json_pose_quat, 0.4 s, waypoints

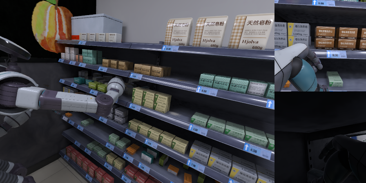R 1029 -433 1214, 80 -22 -56, 16 -82 55, 62, tips 22 17 153, 30 99 155, 6 99 154. L 555 247 833, 47 -54 -70, -88 -24 -40, 51, tips 22 -22 153, 29 -93 154, 6 -94 154. Base. Camera -149 -1159 1501, 80 53 -26, 57 -81 10
{"right": {"position": [1.029, -0.433, 1.214], "rotation": [0.223, 0.860, 0.202, 0.411], "gripper": 0.062, "thumb": [0.022, 0.017, 0.153], "index": [0.030, 0.099, 0.155], "middle": [0.006, 0.099, 0.154]}, "left": {"position": [0.555, 0.247, 0.833], "rotation": [0.049, 0.689, -0.613, 0.383], "gripper": 0.051, "thumb": [0.022, -0.022, 0.153], "index": [0.029, -0.093, 0.154], "middle": [0.006, -0.094, 0.154]}, "base": [0.000, 0.000, 0.000]}

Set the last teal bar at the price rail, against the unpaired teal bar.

{"right": {"position": [1.039, -0.437, 1.211], "rotation": [0.241, 0.876, 0.148, 0.390], "thumb": [0.022, 0.016, 0.153], "index": [0.030, 0.100, 0.155]}, "left": {"position": [0.554, 0.247, 0.833], "rotation": [0.050, 0.689, -0.613, 0.384], "thumb": [0.022, -0.021, 0.153], "index": [0.030, -0.094, 0.154], "middle": [0.005, -0.094, 0.154]}}
